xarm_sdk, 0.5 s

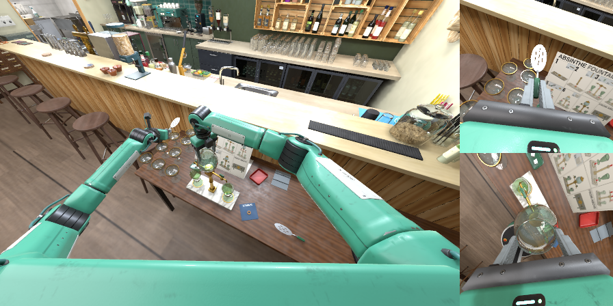R 627 123 375, -1 0 -100, 68 -73 0, 75. L 801 363 368, 84 -15 -52, -17 -99 0, 11. Base. Camera 136 4 930, 67 1 -75, 1 -100 0
right.set_servo_cartesian([627.1, 122.6, 374.9, -179.8, 0.3, 42.8])
right.set_gripper_position(583)
left.set_servo_cartesian([801.0, 362.7, 367.7, 179.5, -58.7, -9.4])
left.set_gripper_position(87)
base.move(0.0, 0.0, 0.0)

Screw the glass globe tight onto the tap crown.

right.set_servo_cartesian([626.4, 122.9, 374.7, -180.0, -0.2, 10.5])
right.set_gripper_position(504)
left.set_servo_cartesian([800.8, 362.7, 367.9, 179.7, -58.7, -9.5])
left.set_gripper_position(2)
base.move(0.0, -0.2, 0.0)
